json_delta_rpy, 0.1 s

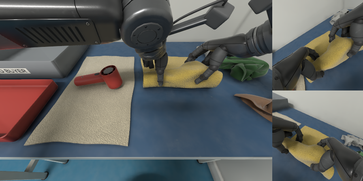R 592 -192 835, -2 34 -94, 100 6 0, 56, tips 14 8 124, 24 79 125, 7 79 125, -11 43 56, -22 42 51. L 590 -85 821, -4 -23 -97, -99 14 1, 41, tips 15 -15 125, 24 -74 126, 6 -69 126, -10 -43 56, -22 -42 51. Base. Head 0 20. Camera 331 -1 1036, 66 0 -75, 0 -100 0

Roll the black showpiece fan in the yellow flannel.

{"right": {"position": {"x": -0.2, "y": 0.1, "z": 0.4}, "rotation": {"roll": 0.4, "pitch": 2.3, "yaw": -0.3}, "grip": 0.43}, "left": {"position": {"x": 0.0, "y": 0.2, "z": 2.1}, "rotation": {"roll": 0.4, "pitch": 2.8, "yaw": -0.6}, "grip": 0.28}}
